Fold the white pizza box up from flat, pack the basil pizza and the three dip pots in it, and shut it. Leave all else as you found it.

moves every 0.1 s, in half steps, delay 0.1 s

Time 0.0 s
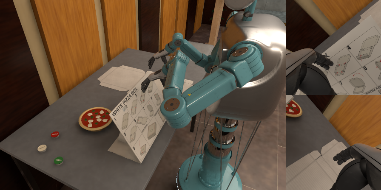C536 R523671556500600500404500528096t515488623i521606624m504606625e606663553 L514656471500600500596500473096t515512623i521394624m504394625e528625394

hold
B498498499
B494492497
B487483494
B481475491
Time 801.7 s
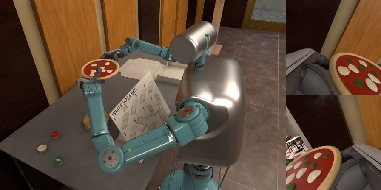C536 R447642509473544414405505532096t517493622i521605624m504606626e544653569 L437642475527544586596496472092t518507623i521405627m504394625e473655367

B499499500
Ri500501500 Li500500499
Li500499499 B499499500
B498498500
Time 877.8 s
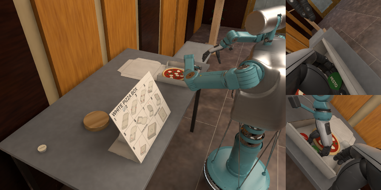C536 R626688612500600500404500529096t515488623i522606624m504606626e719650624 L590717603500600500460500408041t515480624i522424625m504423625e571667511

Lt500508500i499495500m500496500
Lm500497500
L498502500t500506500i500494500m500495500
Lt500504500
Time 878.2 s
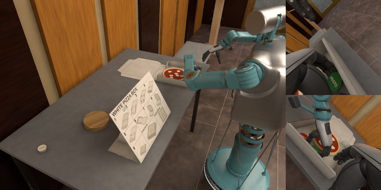C536 R626688612500600500404500529096t515488623i522606624m504606626e719650624 L590717603500600500460500408053t515487624i521420625m504419625e571667511

Lt500501500i500495500m500496500
Lt500498500i500499500m500500501
Lt500495500i500503500m500501500
Lt500490500i500507500m500503500
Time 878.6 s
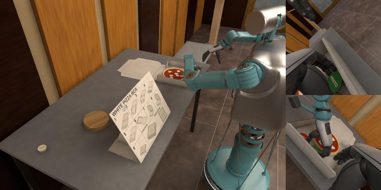C536 R626688612500600500404500529096t515488623i522606624m504606626e719650624 L590717603500600500460500408058t515489624i521416625m504416625e571667511

Lt501486499i500510500m500504500
L500496498m500505500
L500460498t500495499i500503500m500502500e486478499
L498420494500498500500t499505500i500498500e474462497
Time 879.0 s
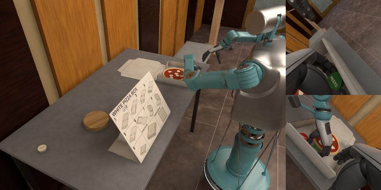C536 R626688612500600500404500529096t515488623i522606624m504606626e719650624 L590716603500600500460500408039t516477624i521425625m504421625e571667511

L495406482500494500500t499513501i500492500m500496500e465462486
L492412466500488500500t499508501i500496500m500501500
L488420451500482500500t500508500i500494500m500497500
L485426437500478498500t500503500i500498500m500499500
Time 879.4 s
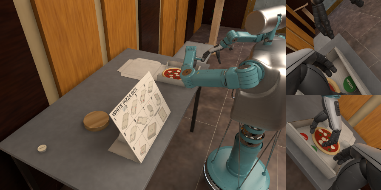C536 R626688612500600500404500529096t515488623i522606624m504606626e719650624 L588695596500600500468500405052t515486624i521420625m504420625e561659506

L482430427500476498500t500504500i500497500m500496500
L482432425498474500500t500502500m500498500
L482432425498474500500t500502500m500498500
L482432425498474500500i500499500
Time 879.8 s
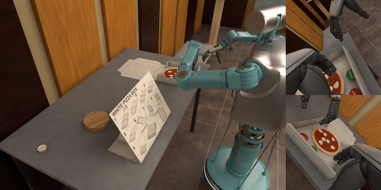C536 R626688612500600500404500529096t515488623i522606624m504606626e719649624 L585680581500600501486501401058t515490624i521417625m504417625e553655494

L482432425498474498500
L482430425498474498500i500499500
L482430425498476500500e476456455
L482432425498476500500t500501500i500499500m500499500
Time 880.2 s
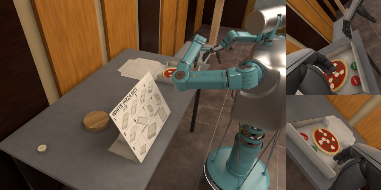C536 R626688612500600500404500529096t515488623i522606624m504606626e719649624 L581665565500600501505501400060t515490624i521416625m504416625e547648484

L482432425498474500500
L482432425498474498500i500499500
L482430425498474498500
L482430425498474500500t500501500m500499500
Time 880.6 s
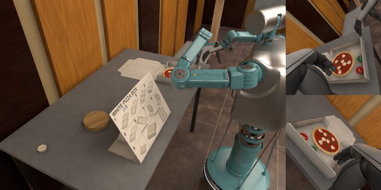C536 R626688612500600500404500529096t515488623i522606624m504606626e719649624 L578653550500600501522501402061t515491624i521415625m504415625e544641477

L482430425498474500500e491432444
L485436431498476500500e495426436
L490458454498486498500e502450458
hold
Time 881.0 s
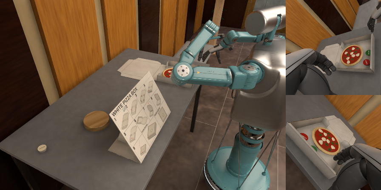C536 R626688612500600500404500529096t515488623i522606624m504606626e719649624 L574638535500600500539500408062t515492624i521415625m504414625e543626463

hold
L500502502500500500500
hold
hold
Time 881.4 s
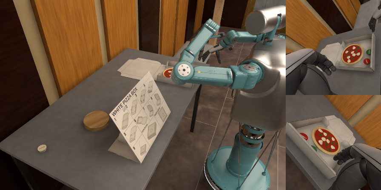C536 R626688612500600500404500529096t515488623i522606624m504606626e719649624 L574638535500600500539500408062t515492624i521415625m504414625e543626463

hold
hold
hold
L498500500
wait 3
B501502500
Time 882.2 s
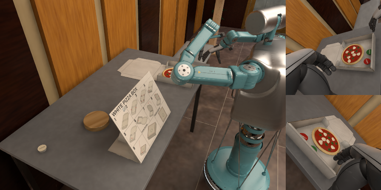C536 R626688612500600500404500529096t515488623i522606624m504606626e719649624 L574638535500600500539500408062t515492624i521415625m504414625e543626463

B502508500
B504516500
B506524500
B509532500
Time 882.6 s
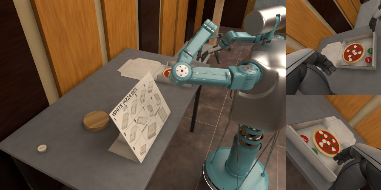C536 R620688608500600500404500529096t515488623i522606624m504606626e714649621 L569638531500600500539500408062t515492624i521415625m504414625e538626459

B511540500
B513547500
B514552500
B515556500
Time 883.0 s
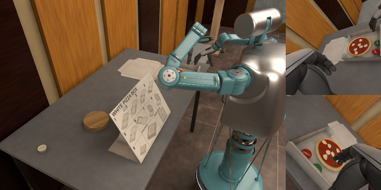C536 R603688597500600500404500529096t515488623i522606624m504606626e696649610 L551638520500600500539500408062t515492624i521415625m504414625e520626448

B516560500
B517563500
B518565500
B518566500
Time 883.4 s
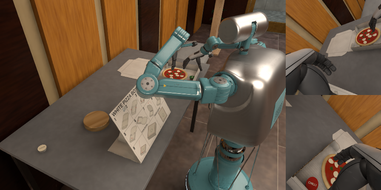C536 R582688583500600500404500529096t515488623i522606624m504606626e679649598 L530638506500600500539500408062t515492624i521415625m504414625e503626437

B518566500
B518565500
B517563500
B516559499
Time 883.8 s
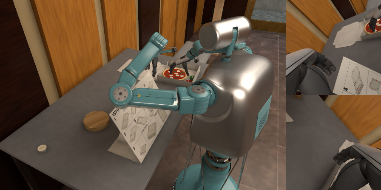C536 R553688565500600500404500529096t515488623i522606624m504606626e647649578 L502638488500600500539500408062t515492624i521415625m504414625e471626416

L502500500 B515554499
B513549500
B511544500
B510537500
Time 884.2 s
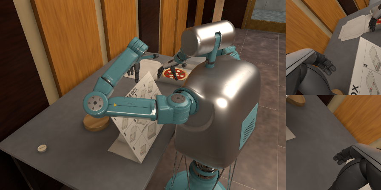C536 R534688552500600500404500529096t515488623i522606624m504606626e628649565 L483638475500600500539500408062t515492624i521415625m504414625e452626404

B508529500
B506521500
B504513500
hold
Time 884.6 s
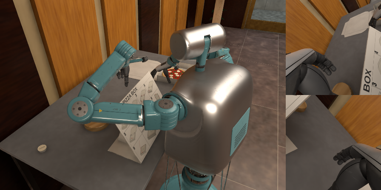C536 R526688547500600500404500529096t515488623i522606624m504606626e620649560 L474638470500600500539500408062t515492624i521415625m504414625e444626399

hold
hold
hold
hold
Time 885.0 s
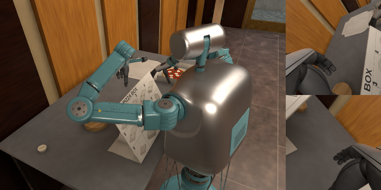C536 R526688547500600500404500529096t515488623i522606624m504606626e619649559 L474638470500600500539500408062t515492624i521415625m504414625e443626398

hold
hold
L461522488500490500500
L423546474500480500500
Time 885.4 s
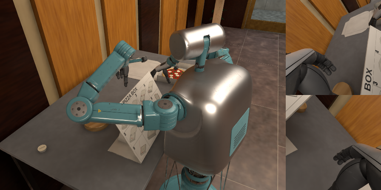C536 R526688547500600500404500529096t515488623i522606624m504606626e619649559 L473639470500600500540500408062t515492624i521415625m504414625e443626398

L406556467500476500500
L408554466500478500500
L408554468500478500500
L408554468500476502500
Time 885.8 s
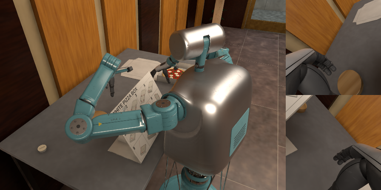C536 R526688547500600500404500529096t515488623i522606624m504606626e619649559 L451652462501600500556500417062t515492624i521415625m504414625e445635379

L408554468500476502500
L408554468500476502500
L408556468500476500500
L408556468500476500500
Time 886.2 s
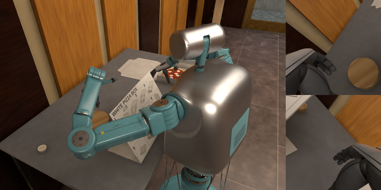C536 R526688547500600500404500529096t515488623i522606624m504606626e619649559 L432663455501600500570500429062t515492624i521415625m504414625e449638368

L408554468500476502500
L408554468500476502500
L408554470500476502500
L408554470500476502500e502506498
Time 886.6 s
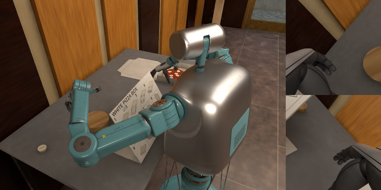C536 R526688547500600500404500529096t515488623i522606624m504606626e619649559 L414674449500600500580499440062t515492624i521415625m504414625e451640365

L409554472500476502500
L409554472502476502500
L411556474502478500500
L411554472500478500500
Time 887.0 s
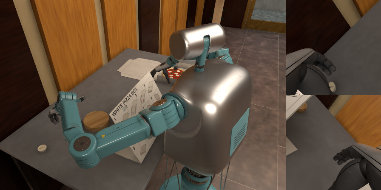C536 R526688547500600500404500529096t515488623i522606624m504606626e619649559 L393687442501600500590500457062t515492624i521415625m504414625e450644367

L411554474500476502500
L411554474500476502500
L411554474500476502500
L417550476500478502500
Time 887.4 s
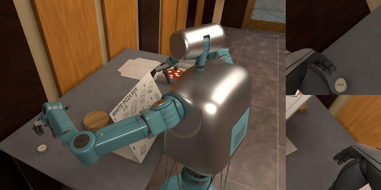C536 R526688547500600500404500529096t515488623i522606624m504606626e619649559 L376697436501600500596499471062t515492624i521415625m504414625e449648374

L447530487500486502500
L480510499
L498498504
hold
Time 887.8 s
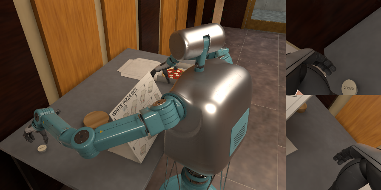C536 R526688547500600500404500529096t515488623i522606624m504606626e619649559 L367703433500600500598500479062t515492624i521415625m504414625e447651382

hold
hold
L502500502
hold
hold
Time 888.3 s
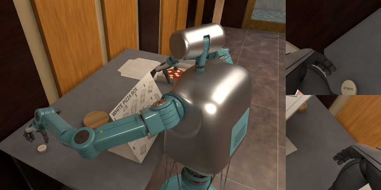C536 R526688547500600500404500529096t515488623i522606624m504606626e619649559 L367703433500600500598500479062t515492624i521415625m504414625e447651382

L500500502
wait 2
L498536498m500501500
L496568496t500498500i500502500m500502500
L498572496t500495500i500503500m500501500
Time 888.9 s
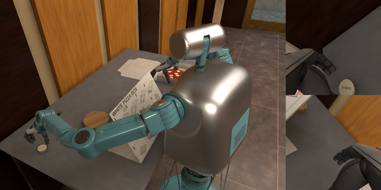C536 R526688547500600500404500529096t515488623i522606624m504606626e619649559 L366710433500600500598500479062t515492624i521415625m504415625e447654383

L498554498t500498500i500501500m500501500e502514510
L500530500
hold
hold
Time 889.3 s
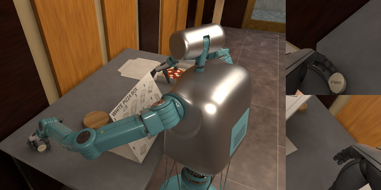C536 R526688547500600500404500529096t515488623i522606624m504606626e619650559 L366717433500600500598500479058t515489624i521416625m504416625e448656385

Lt500498500i500503500m500503500
Lt500497500i500502500m500501500
Lt501493500i500505500m500502500
Lt500499500i500501500
Lt500495500i500504500m500503500
Lt500499500i500502500m500502500
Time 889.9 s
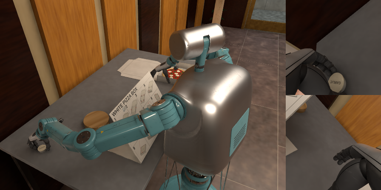C536 R526688547500600500404500529096t515488623i522606624m504606626e619649559 L366717433500600500598500479051t515485624i521420625m504418625e448656385

Lm500501500
Lt500494500i500504500m500502500
Lt500498500i500503500m500505500
hold
Lt500499500i500502500m500501500
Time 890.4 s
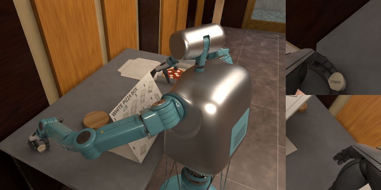C536 R526688547500600500404500529096t515488623i522606624m504606626e619650559 L366717433500600500598500479042t515481624i521425625m504423625e448656385

Lt500494499i500504499m500500499
Lt500499500i500502500m500502500
Lt500499500m500501500
Lt500495499i500504499m500503500
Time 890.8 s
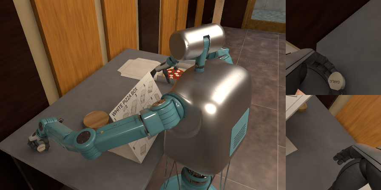C536 R526688547500600500404500529096t515488623i522606624m504606626e619650559 L366717433500600500598500479039t515479624i521426625m504424625e448656385

Lt501489498i500507499m500503500
Lt501489498i500507499
Lt501489498i500508499m500504499
Li500509498m500504499
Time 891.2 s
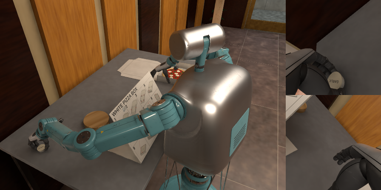C536 R526688547500600500404500529096t515488623i522606624m504606626e619650559 L366717433500600500598500479033t516475624i521428625m504427625e448656385

Lm500504499
L500496500
L500472500t501489498i499508499
L500444500
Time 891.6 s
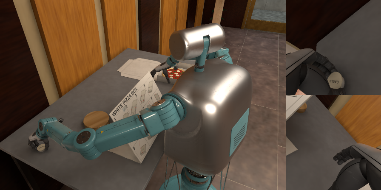C536 R525688547500600500404500529096t515488623i522606624m504606626e619650559 L366715433500600500598500479032t515476624i521429625m504428625e447655384

L500428500
L500434500
L500458498
L500486500
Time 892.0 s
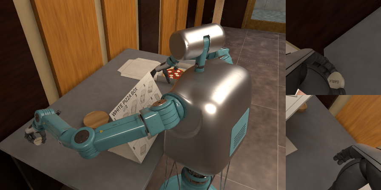C536 R526688547500600500404500529096t515488623i522606624m504606626e619649559 L366702433500600500598500479032t515476624i521429625m504428625e447650382

hold
hold
L531476513500514500500
L559450525500530500500
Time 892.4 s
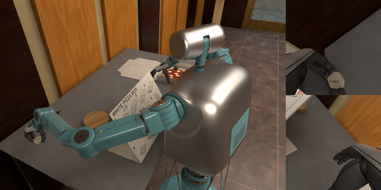C536 R525688547500600500404500529096t515488623i522606624m504606626e619650559 L369701434500600500597500475032t515476624i521429625m504428625e447650380

L573438528500538500500
L574438530500538498500
L574440530500538498500
L574440530500538498500
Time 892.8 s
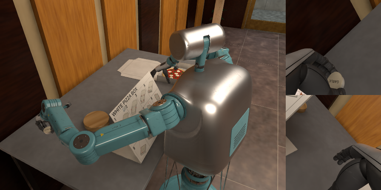C536 R526688547500600500404500529096t515488623i522606624m504606626e619649559 L382689440499600500588500453032t515476624i521429625m504428625e449646372

L574438530502540498500
L574438530500540498500e503478486
L574440530500538500500e502476490
L574440532500538498500
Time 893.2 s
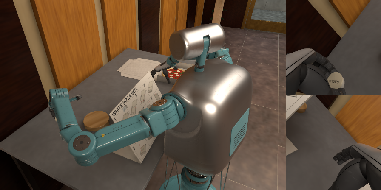C536 R526688547500600500404500529096t515488623i522606624m504606626e619649559 L399675447499600500569501428032t515476624i521429625m504428625e450640367

L574440530500538498500
L574438530500538498500
L574438530500538498500
L574440532500538498500t500490498
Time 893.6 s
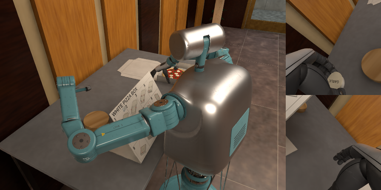C536 R526688547500600500404500529096t515488623i522606624m504606626e619649559 L415662454500600500547500412032t515476624i521429625m504428625e449638369

L572440533500538500500
L572440531500538500500
L572438531500538498500
L574440530500538498500
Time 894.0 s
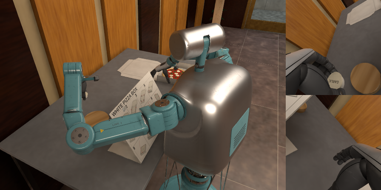C536 R526688547500600500404500529096t515488623i522606624m504606626e619649559 L430649460499600500520500402032t515476624i521429625m504428625e446635375

L574440530500538498500
L567444529500536500500e488476549
L541464518500522500500
L514488507
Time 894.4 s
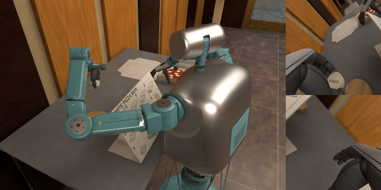C536 R526688547500600500404500529096t515488623i522606624m504606626e619649559 L443638466499600500497500400032t515476624i521429625m504428625e444631384

hold
hold
hold
hold
L500500498
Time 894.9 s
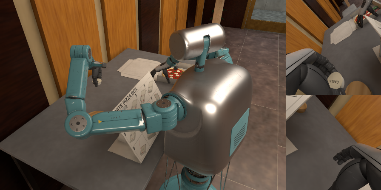C536 R526688547500600500404500529096t515488623i522606624m504606626e619649559 L444638466500600500497500400032t515476624i521429625m504428625e444631385

hold
L500500498
hold
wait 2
B500498500
